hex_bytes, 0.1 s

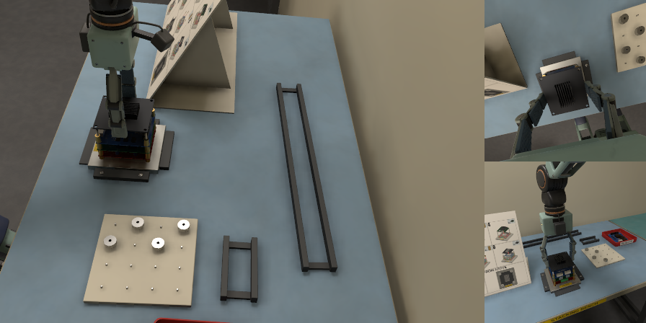R -162 575 644, 0 100 0, -1 0 -100, 88. Base. Camera 675, 7 73 68, 100 -9 0

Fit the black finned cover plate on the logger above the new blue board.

8017FF818800800800730800800800
